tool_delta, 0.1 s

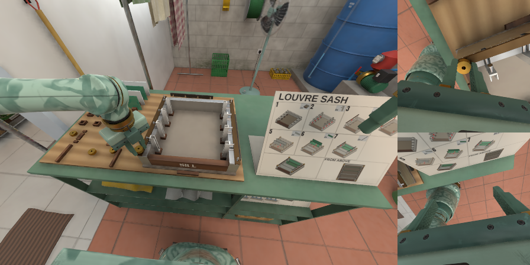R 388 188 168, 1 100 -1, 99 -1 -10, 110. L -201 374 244, 0 100 0, 65 0 76, 24. Base. Head 5 50. Camera 1246, 0 77 64, 100 0 0

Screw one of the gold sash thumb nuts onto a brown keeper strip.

R500500500 L499499499500500524476 B500500500
